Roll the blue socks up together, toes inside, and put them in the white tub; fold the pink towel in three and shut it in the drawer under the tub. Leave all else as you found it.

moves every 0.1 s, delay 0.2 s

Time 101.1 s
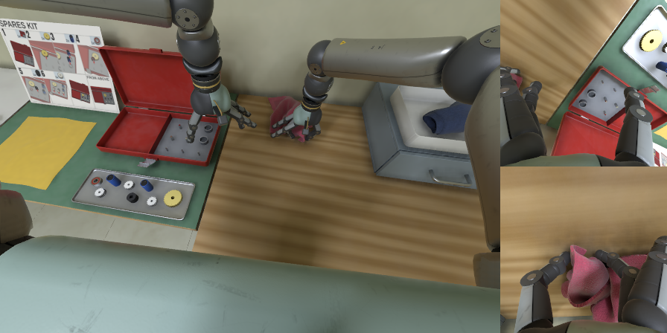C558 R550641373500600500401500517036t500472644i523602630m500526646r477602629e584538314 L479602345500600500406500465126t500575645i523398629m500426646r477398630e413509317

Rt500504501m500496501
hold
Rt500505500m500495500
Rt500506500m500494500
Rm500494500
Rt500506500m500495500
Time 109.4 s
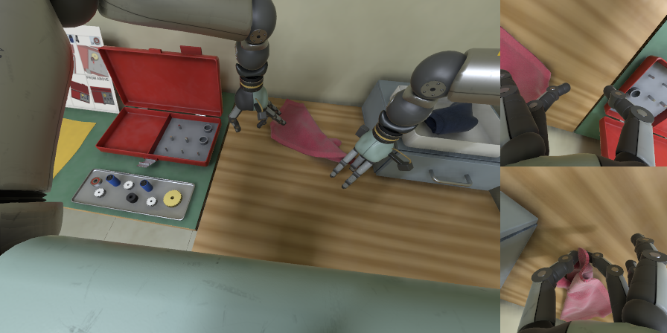C558 R584627330500600500418499442000t500485646i523577645m500503647r477577645e627523280 L504615363499600500403499476048t500539645i523398629m500473647r477398629e444517326

L514507509500502500500t500494499i500501500m500510498r500501501
L514507510501502500500t500499500i500500499m500501500r500500499
L514507510t500498500i500499499m500499500
L513507510500502500500t500496500m500496501r500499499
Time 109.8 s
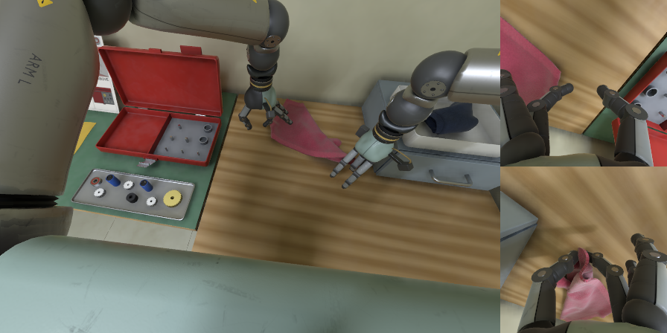C558 R584627330500600500418499442000t500485646i523577645m500503647r477577645e627523280 L510618368500600500402500479034t500530645i523399630m500479646r477398630e451519326

L513507509500502500500t500496500
L514507509500502500500
L514506510501502500500
L514507510501502499500
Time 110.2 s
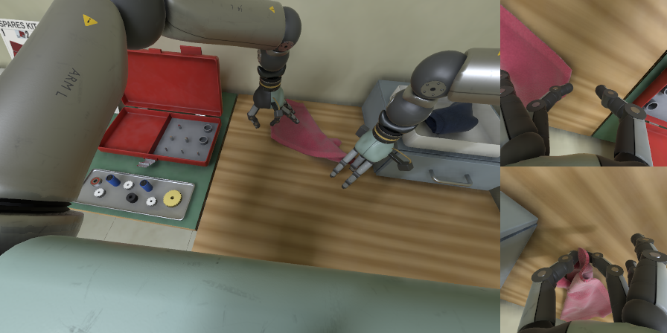C558 R584627330500600500418500442000t500485646i523577645m500503647r477577645e627523280 L518622373499600499402499482034t500527645i523397629m500476647r477397629e463525326

L513507510
L512508510500502500500
L512510508
L510513506501501500500
